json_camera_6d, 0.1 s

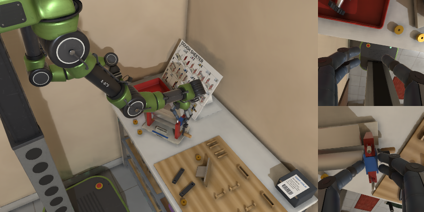R 113 64 1520, 3 73 68, 84 35 -41, 23, tips 0 -20 144, 12 20 147, -12 20 146. L -210 -29 1616, 0 73 69, 55 58 -61, 37, tips 0 28 146, 12 -27 147, -12 -26 147. Base. Camera 1223, 0 -73 -69
{"right": {"position": [0.113, 0.064, 1.520], "rotation": [0.535, -0.584, 0.610, 0.844, 0.347, -0.408], "gripper": 0.023, "thumb": [0.000, -0.020, 0.144], "index": [0.012, 0.020, 0.147], "middle": [-0.012, 0.020, 0.146]}, "left": {"position": [-0.210, -0.029, 1.616], "rotation": [0.838, -0.376, 0.395, 0.546, 0.576, -0.609], "gripper": 0.037, "thumb": [0.000, 0.028, 0.146], "index": [0.012, -0.027, 0.147], "middle": [-0.012, -0.026, 0.147]}, "base": [0.000, 0.000, 0.000]}

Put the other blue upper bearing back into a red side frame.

{"right": {"position": [0.113, 0.044, 1.502], "rotation": [0.535, -0.585, 0.610, 0.845, 0.347, -0.408], "gripper": 0.029, "thumb": [0.000, -0.024, 0.145], "index": [0.012, 0.023, 0.147], "middle": [-0.012, 0.022, 0.146]}, "left": {"position": [-0.210, -0.029, 1.616], "rotation": [0.838, -0.376, 0.396, 0.546, 0.576, -0.609], "gripper": 0.038, "thumb": [0.000, 0.028, 0.146], "index": [0.012, -0.027, 0.146], "middle": [-0.012, -0.026, 0.147]}, "base": [0.000, 0.000, 0.000]}
